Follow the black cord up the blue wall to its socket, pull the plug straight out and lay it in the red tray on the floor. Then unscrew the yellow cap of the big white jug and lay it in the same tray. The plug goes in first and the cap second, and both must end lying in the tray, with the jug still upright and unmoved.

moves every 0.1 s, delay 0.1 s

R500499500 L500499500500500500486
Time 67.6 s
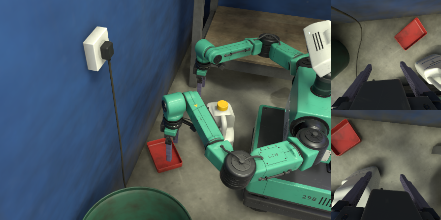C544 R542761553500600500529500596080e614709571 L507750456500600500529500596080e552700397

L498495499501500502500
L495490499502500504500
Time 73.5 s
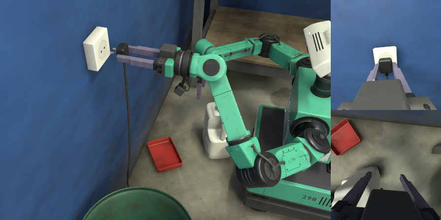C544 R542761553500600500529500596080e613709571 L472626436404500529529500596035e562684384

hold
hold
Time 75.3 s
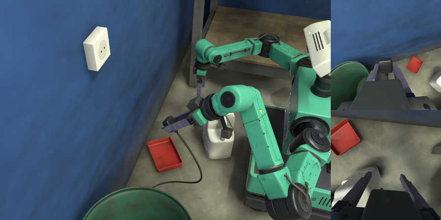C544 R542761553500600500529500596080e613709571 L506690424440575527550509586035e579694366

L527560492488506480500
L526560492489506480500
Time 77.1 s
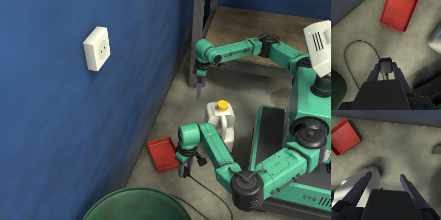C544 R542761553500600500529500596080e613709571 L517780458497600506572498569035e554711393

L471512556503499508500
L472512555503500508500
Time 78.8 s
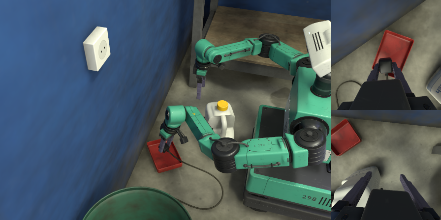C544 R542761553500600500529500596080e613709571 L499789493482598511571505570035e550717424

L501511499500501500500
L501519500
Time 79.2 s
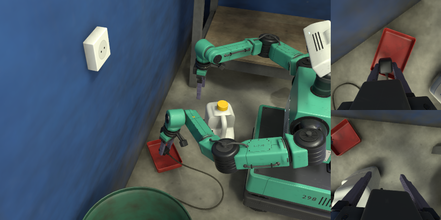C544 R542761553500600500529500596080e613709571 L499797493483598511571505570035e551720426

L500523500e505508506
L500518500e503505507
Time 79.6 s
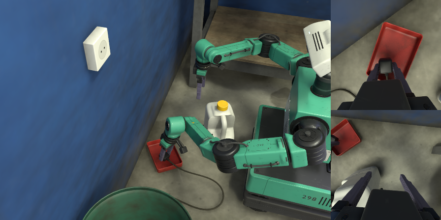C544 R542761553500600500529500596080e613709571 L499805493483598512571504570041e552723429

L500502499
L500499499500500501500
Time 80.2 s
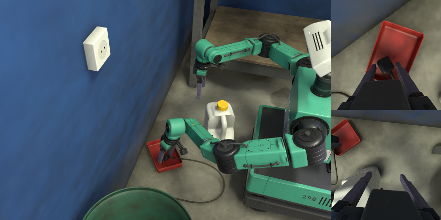C544 R542761553500600500529500596080e613709571 L500806492482598512571505570054e552724429

hold
hold
R502500499497501500460 L500492500
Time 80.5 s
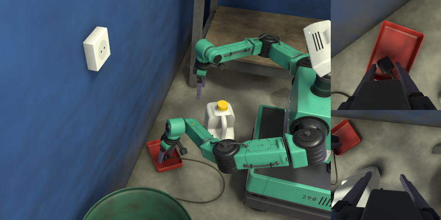C544 R542761553500600500529500596080e613709571 L500806492482598512571504570054e552724429

R505500498495503499460 L500484500
R506501498494504498460 L501470501500502500500
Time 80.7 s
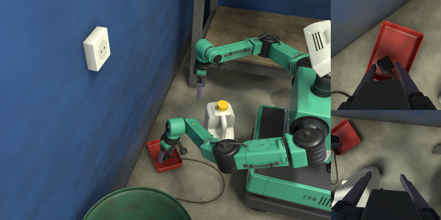C544 R542761553500600497530503595059e614709572 L499804492482598512571505570054e552722427

R506501499493503498460 L505459502499506500500
R506501499493503498466 L513454505497518502500
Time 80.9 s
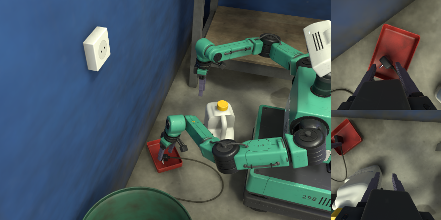C544 R543761552502600492533506594019e615709572 L500797493482598512573505568054e550719425

R506501498494503498500 L521456508495530504516
R506501498494503498500 L525459509494537505500e495479490
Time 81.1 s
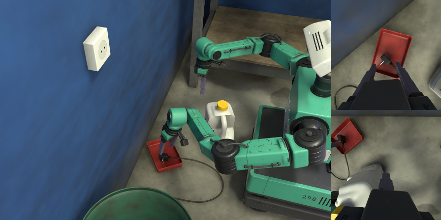C544 R545762552503599487535511593000e616709573 L503788494482598512583508556054e549715421

R506501499493504498500 L526463509493539504500e496478495
R508501499492504498500 L526466509493539504500e497480497
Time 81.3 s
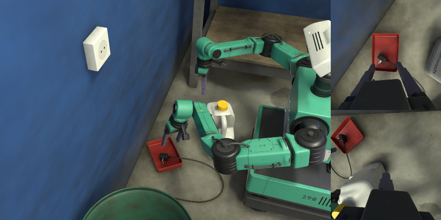C544 R546762552504598483538515592000e617709573 L509779496481597513594514530070e548710420

R509502498491504498500 L525467508494540504500e498483497
R510502498490504497500 L525468507494540503500e499482497
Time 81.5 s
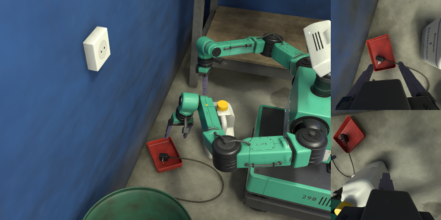C544 R548763551505597476541520589000e619710574 L514772498482597513598518502070e548706419

R510501499490505497500 L524469507494540503500
R511502499490505497500 L523471506495539503500
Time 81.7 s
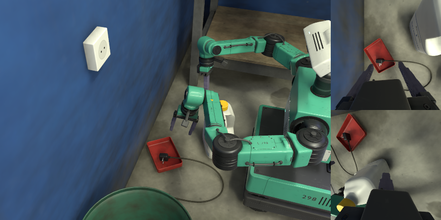C544 R550763551506595469544525586000e621710574 L519766499483598514594520472070e547703418

R511501499490504497500 L523472506495539503500
R511501499490504497500 L523474505495539504500
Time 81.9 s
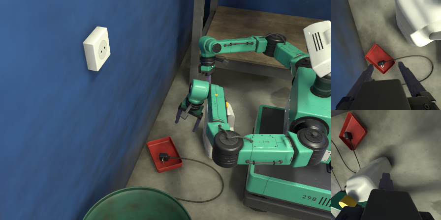C544 R552764551507592462548531582000e623710575 L524759500485598515582521446070e547700418

R511502499490504497500 L522475505495539504500
R511502499490504497500 L521477505496539503500
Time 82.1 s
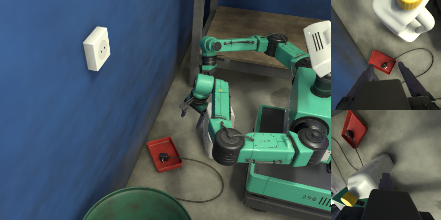C544 R554764551507589455551536578000e625711575 L529754502486598516562521424070e548698418

R512502499490505497500 L522478506496539503500e501487504
R512501499490505497500 L521480506495539503500
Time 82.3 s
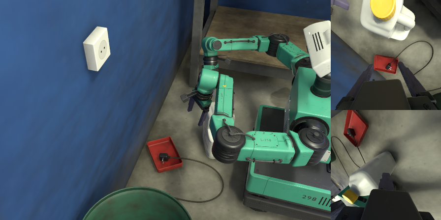C544 R557765550508585448554540574000e627711576 L533749503489598517537520409070e548695419

R512501500490504497500 L521482507495539503500
R510501500492503497500 L521485507496539503500
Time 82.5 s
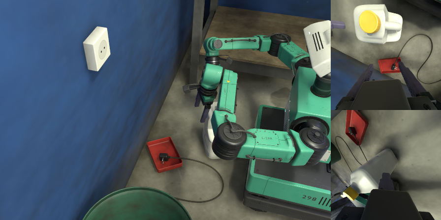C544 R559765550507581441558545569000e629711576 L538745504491598516509517402070e548693421

R509500499493503498500 L521486507496539503500
R508500499493503498500 L520488508495539503500
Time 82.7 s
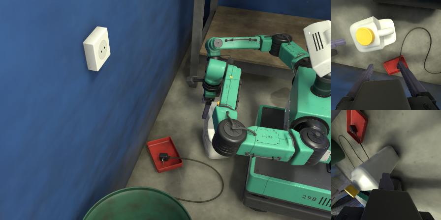C544 R561766550508577437560547565000e630711576 L542742506493599515480514403070e548692423

R508500499493502498500 L520490509495539502500
R508501499494502498500 L520492510495539502500e503494517
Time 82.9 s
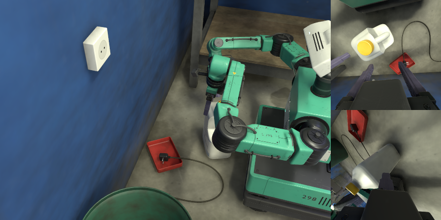C544 R563766550507573432562550560000e631711576 L547740508495599513452509413070e549691427

R507500499494503498500 L521494510495539502500
R506500499495502498500 L521496512495539501500
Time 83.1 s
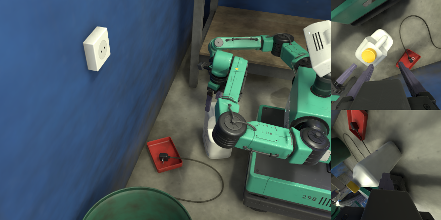C544 R565766550507570429564552557000e632711576 L551738510497599510429505430070e549690431

R504500500497501499500 L521499513494538501500
R503500500498501499500 L519501513495535500500
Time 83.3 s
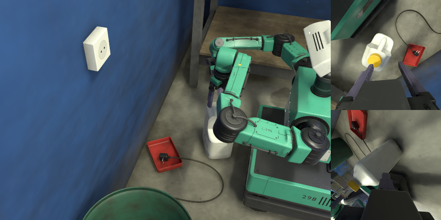C544 R566766550507567426565553554000e633711576 L556738512499600507412502453070e551690436

R503499500498501499500 L516501511495530500500
R503499499498500499500 L512501508496522500500
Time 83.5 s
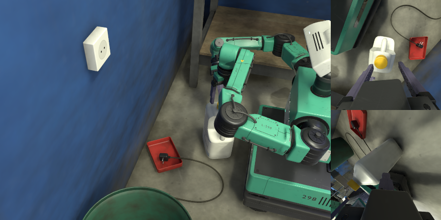C544 R566767550507566425566553553000e633711576 L559738515500600503403500476070e552690441

R503499499498500500500 L508500505498513500500
L503500502500506500500
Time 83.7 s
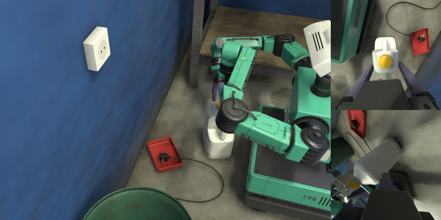C544 R567766550507565424566554552000e633712576 L562739517500600500400500490070e553690444

hold
hold
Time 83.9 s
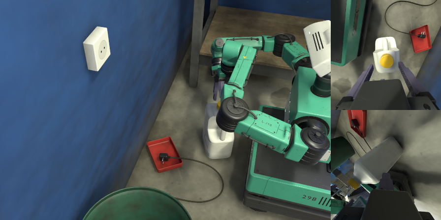C544 R567766550506564424566554552000e633711576 L562739517500600500400500494070e553691444

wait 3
L501500500
hold
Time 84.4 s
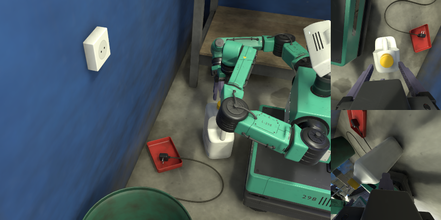C544 R567767550507564424566554552000e633712576 L562739517500600500400500493070e553691444

hold
hold
R501500495 L499504499500503500496e500499500
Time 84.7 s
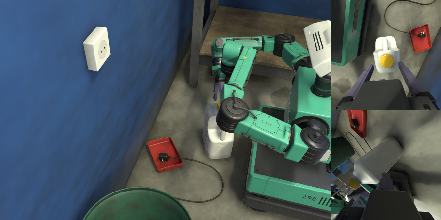C544 R567767550507564424566554552000e633712576 L562739517500600500400500493070e553691444

R501502491500501500500 L498510499500505500500
R502503488 L498518500500507500500
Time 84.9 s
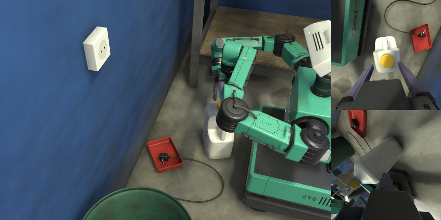C544 R567767548507564424566554552000e634712576 L562740517500600500400500496070e553691444

R502503488 L499522500500508500500
R501502489 L499520499500507500500
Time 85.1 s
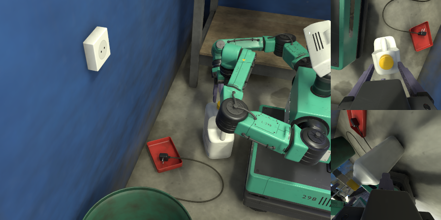C544 R568768546506564424567554551000e635711576 L562745517500600500400500502066e553693444

R501502491 L500514500500504500500
R501502492 L500507500500502500500
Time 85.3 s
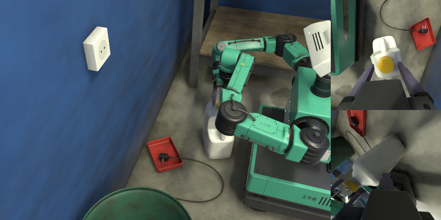C544 R568768544506564424567554551000e635712576 L561749517500600500400500506066e552695444

R501501492
R500501492
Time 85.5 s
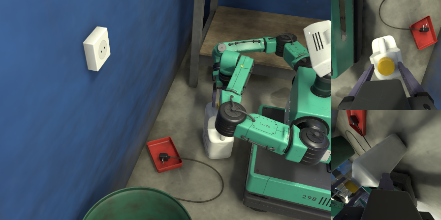C544 R568769542506564424567554551000e636712576 L561750517500600499400500507066e552695444

R500501494 L500499499501500500460
R500500496 L500499499500500500460
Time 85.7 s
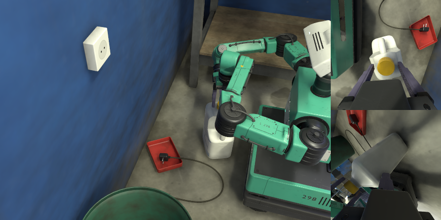C544 R568769541506564424567554551000e636712576 L561750517500600499400500507066e552696443

L501499500500500500460
L501499500500500500460
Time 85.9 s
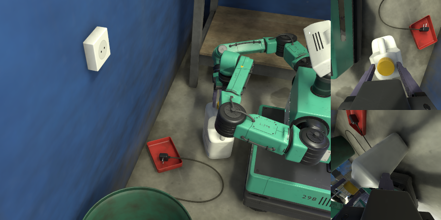C544 R568769541506565424567554551000e636712576 L561750517500600499400500507047e552696443

L501499500500500500490
L501499500500500500490
L501499500500500500490
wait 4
L501502500
L501505499500498500500
L501506499500488500500
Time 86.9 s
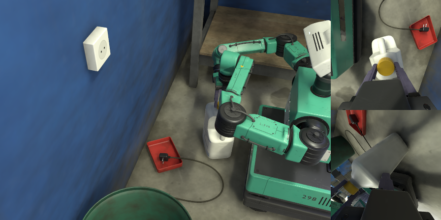C544 R568769541506565424567554551000e636712576 L561750517500600500400500507046e552696443

R501500495 L501506499500475500500
R501500495499499499500 L500506500500458500500e500498499
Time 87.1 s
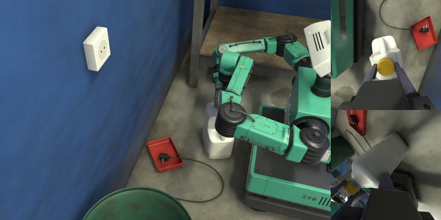C544 R568769540505565424567554551000e636712576 L562750517500600500400500499046e552696443

L500506500500446500500
L500505500500441500500
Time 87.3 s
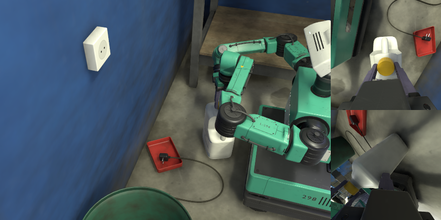C544 R568769540506565424567554551000e635712576 L562750517500600500406500467046e552694443

L500505500500441500500
L500504500500442500500e500497499
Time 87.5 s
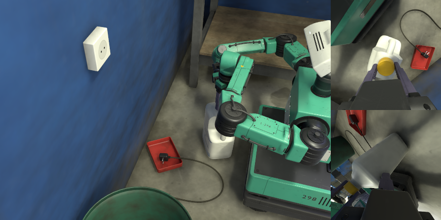C544 R568769540506565424567554551000e635712576 L562750517501600500428500430046e552694443

L500504500499442500500e501495501
R502500496 L500504500499442500500e501496501
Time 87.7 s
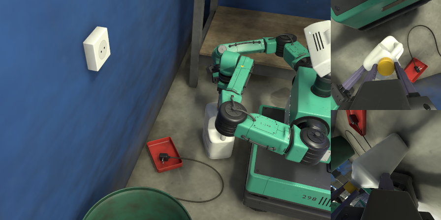C544 R568769540506565424567554551000e635712576 L562750517501600500463500407046e552693443

L500503500500443500500e501496502
L500503500499443500500
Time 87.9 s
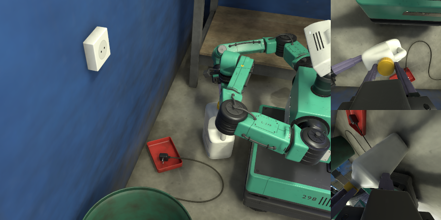C544 R568769540506565424567554551000e635712576 L562750517500600500504500400046e553692443

R501500497 L500502500499443500500
L500502500499442500500
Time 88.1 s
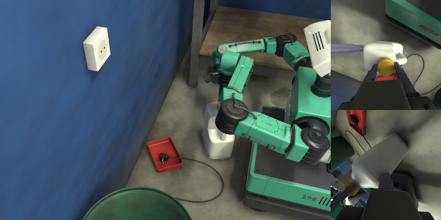C544 R568769540506564424567554551000e635712576 L562750517500600500544500410046e553691443

L500501500499442500500e502495502
L500501500499443500500
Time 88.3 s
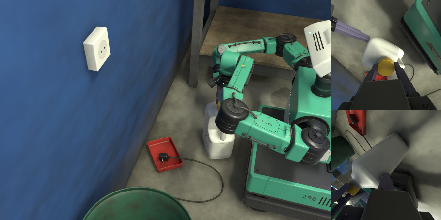C544 R568769540506564424567554551000e635712576 L562750517500600500577500437046e553690443

L500501500499443500500
L500500500500443499500e502492502
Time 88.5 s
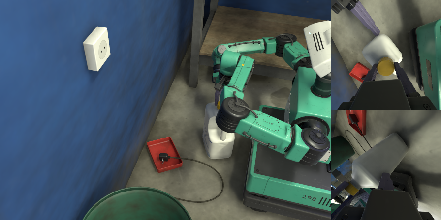C544 R568769540506564424567554551000e635712576 L562750517500600500596500473046e553689443

L500500500500443499500
L500499500500442499500
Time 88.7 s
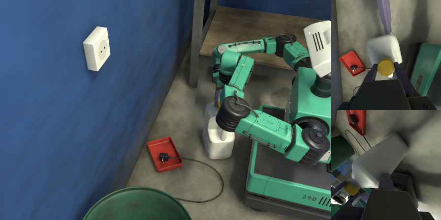C544 R568769540506564424567554551000e635712576 L562750517500600500599500514046e554687443

L500499500500442499500
L500499500500443499500e502494502
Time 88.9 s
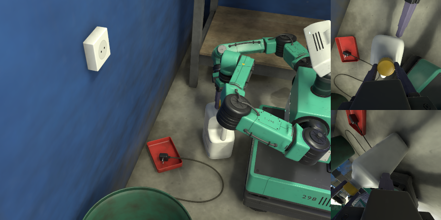C544 R568769540506564424567554551000e635712576 L561750517500600500584500554046e554686443

L500499500500443499500
L500499501500443500500e504490501
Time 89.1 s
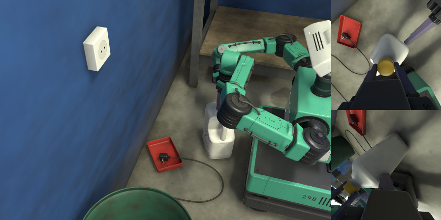C544 R568769540506564424567554551000e635712576 L561749517500600500555501584046e554684443

L500499501500444500500
L500499501501444500500
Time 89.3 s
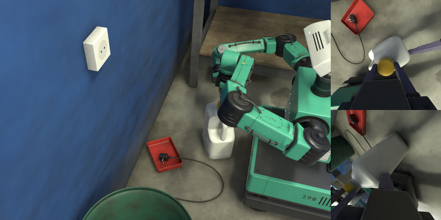C544 R568769540506564424567554551000e635712576 L561749517500600499516501599046e555682443

L500499501501447500500
L500497500500466500500
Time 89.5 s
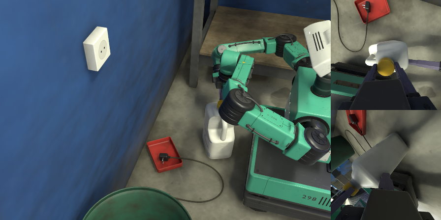C544 R568769540506564424567554551000e635712576 L561749517500600499475501597046e556681443

L500495500
L500496500501498500500
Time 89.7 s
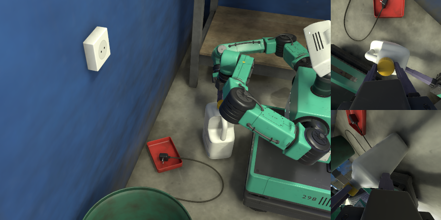C544 R568769540506564424567554551000e635712576 L561749517500600499457501590046e556680444

hold
hold
